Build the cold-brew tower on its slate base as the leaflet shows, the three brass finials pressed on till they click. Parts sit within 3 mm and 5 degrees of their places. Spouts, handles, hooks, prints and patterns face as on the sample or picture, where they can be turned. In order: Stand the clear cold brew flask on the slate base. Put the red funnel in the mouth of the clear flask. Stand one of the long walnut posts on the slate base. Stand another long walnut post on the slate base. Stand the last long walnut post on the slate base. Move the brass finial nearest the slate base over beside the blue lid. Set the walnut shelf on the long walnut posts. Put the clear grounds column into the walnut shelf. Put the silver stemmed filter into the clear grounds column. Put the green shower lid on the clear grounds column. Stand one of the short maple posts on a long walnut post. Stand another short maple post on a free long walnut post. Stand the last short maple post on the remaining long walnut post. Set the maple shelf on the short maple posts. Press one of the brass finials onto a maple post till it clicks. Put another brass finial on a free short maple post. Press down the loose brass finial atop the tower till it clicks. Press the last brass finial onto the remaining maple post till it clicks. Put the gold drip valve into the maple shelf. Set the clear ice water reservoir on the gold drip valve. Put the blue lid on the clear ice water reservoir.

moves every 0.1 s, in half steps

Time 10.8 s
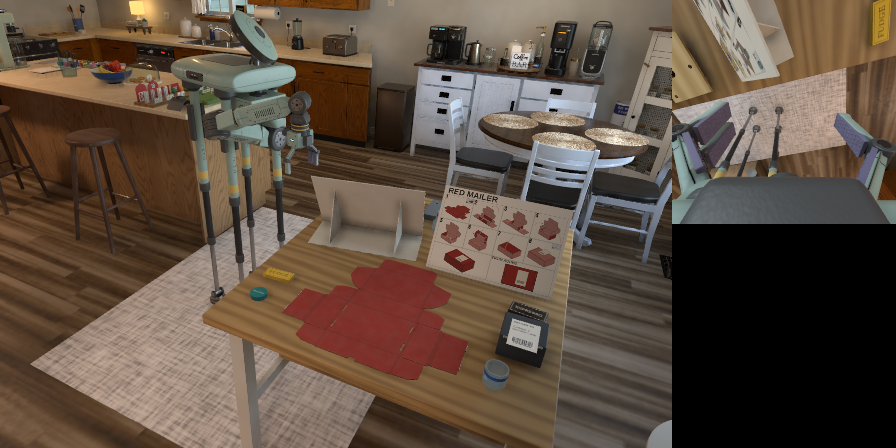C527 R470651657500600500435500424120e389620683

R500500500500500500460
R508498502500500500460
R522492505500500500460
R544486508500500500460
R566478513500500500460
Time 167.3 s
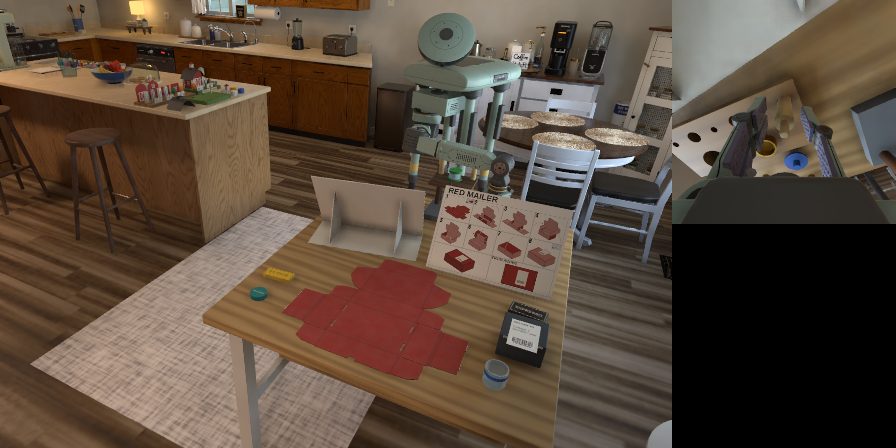C527 R652700646500600500444500583044e582637703

R500500500
hold
hold
hold
hold
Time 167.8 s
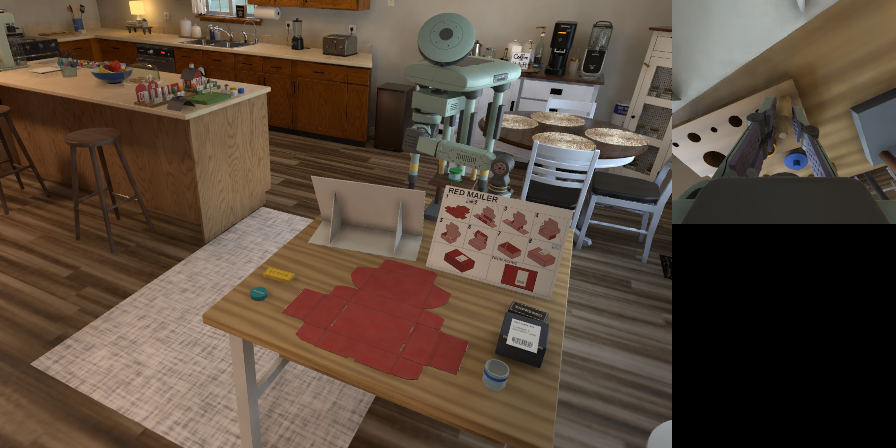C527 R652700646500600500444500583020e582637703

hold
hold
hold
hold
R500486500
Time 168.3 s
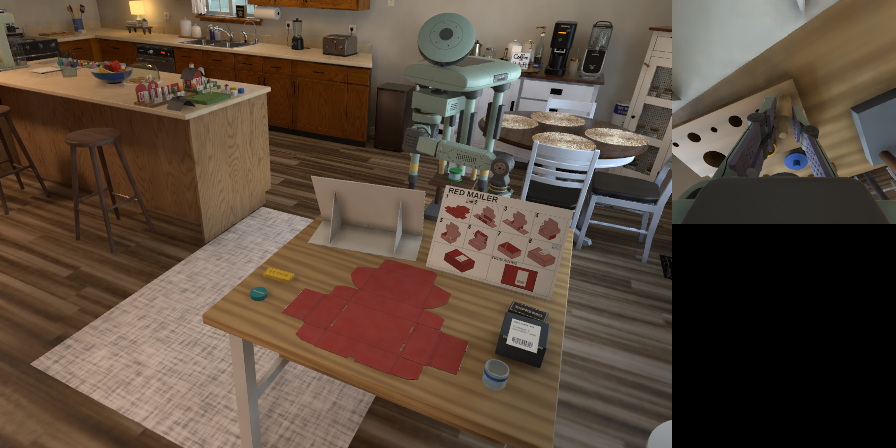C527 R652700646500600500444500583020e582637703

R500468500
R499450502
R496440503
R488428514
R478420529
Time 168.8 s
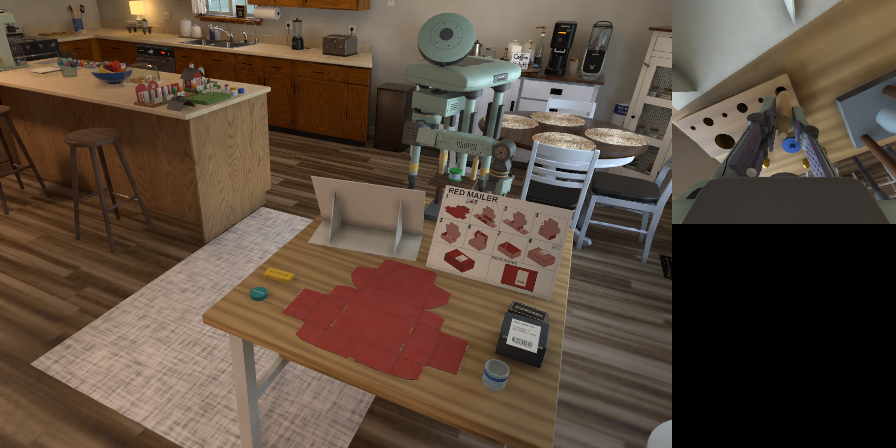C527 R651684648500600500444500583020e582630705

R465422545
R457430554
R453436561
R451438566
R449442566
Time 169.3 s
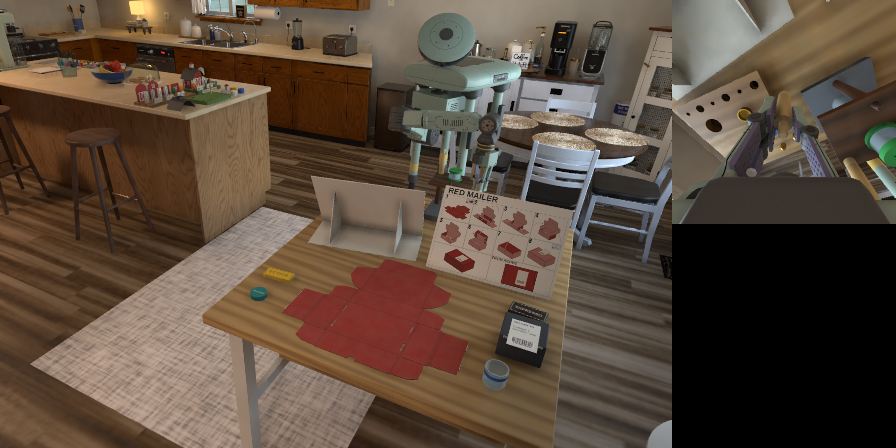C527 R639665664500600499444501583020e567619715

R449442566502500501500
R448442567
R450444568e450494541
R448446567e451502540
R451454562e457496543
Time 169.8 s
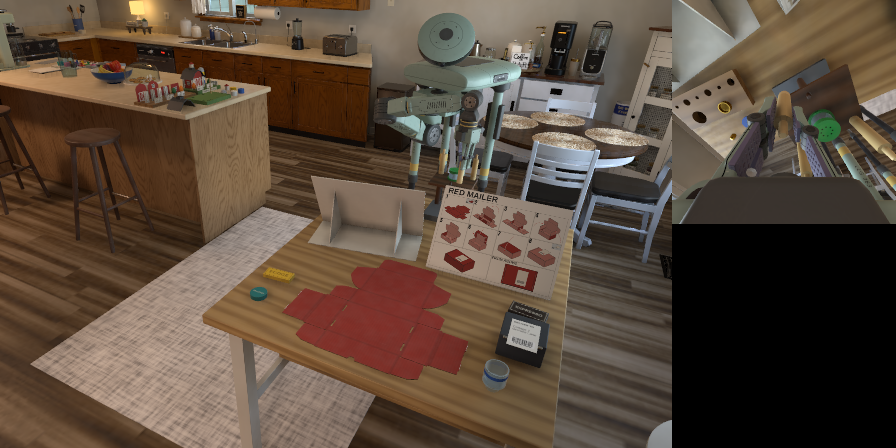C527 R625650682500600499444501583020e553614728

R456472556
R465494545
R478518529502500501490
R491528513
R496522503
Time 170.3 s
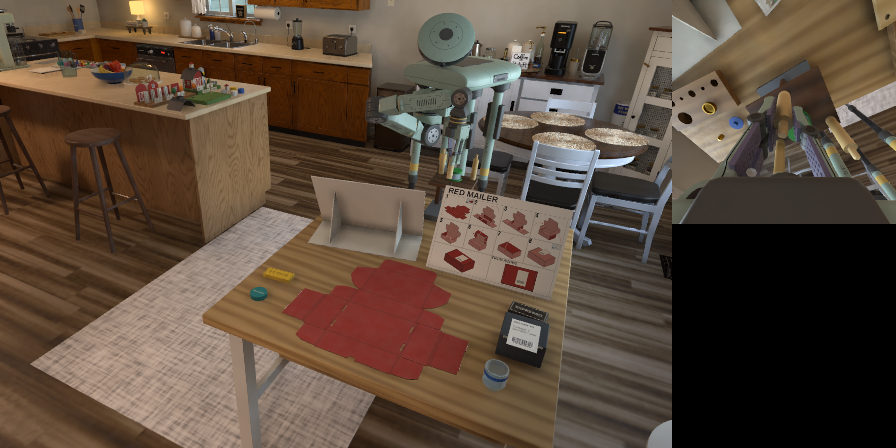C527 R618652691500600500444500583020e545615736

R500512500
R500506500
hold
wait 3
R502500501
R506502501
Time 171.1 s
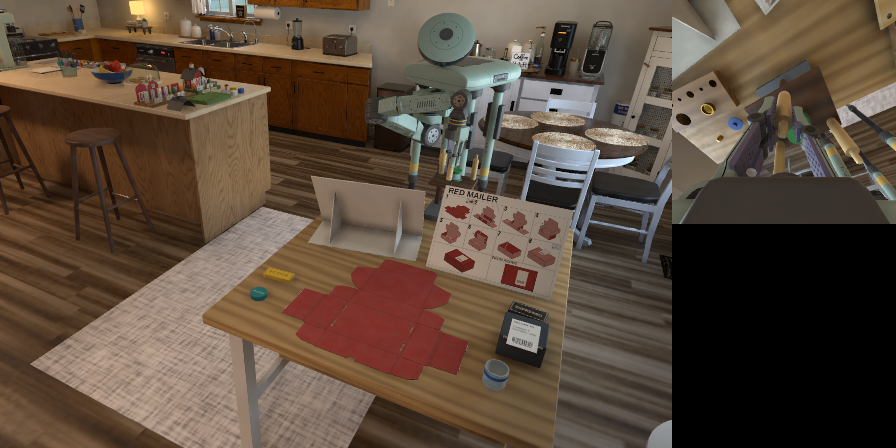C527 R618653691500600500444500583020e544616736

R508504502
R508504502
R508504502
R508506502
R505508503
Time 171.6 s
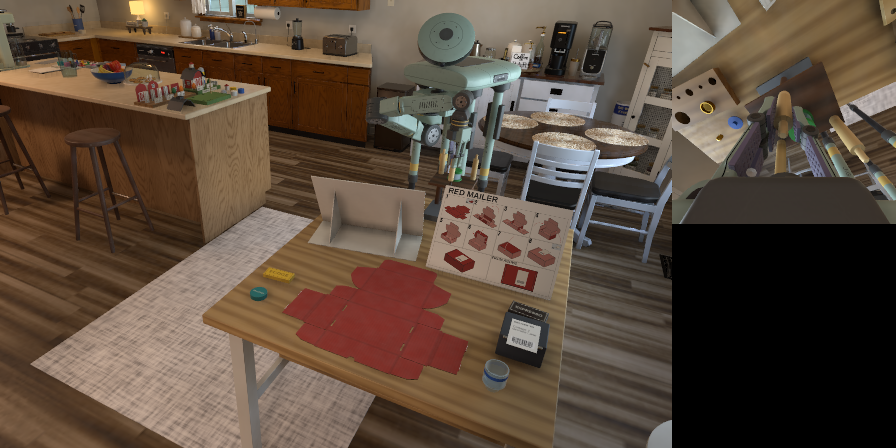C527 R621654692500600500444500583020e545616735

R504508502
R500508500
R500510500
R500510500
R500510500
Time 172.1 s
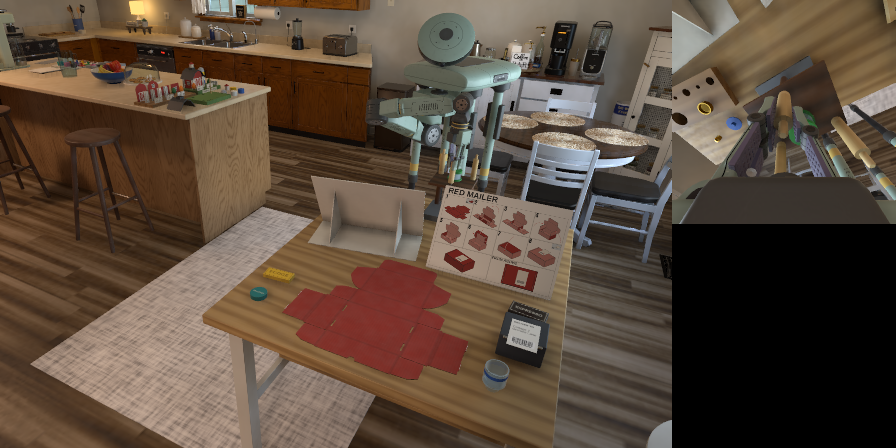C527 R621656692500600500444500583020e545617735

R500510500
R499512502
R499512502
R499514502
R500516500
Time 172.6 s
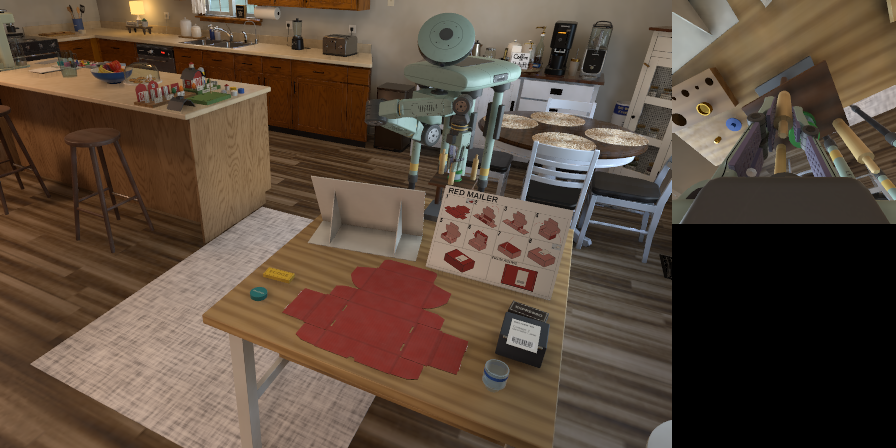C527 R621658692500600499444501583020e544618735

R498516499
R500518500
R500520500
R500500500
hold
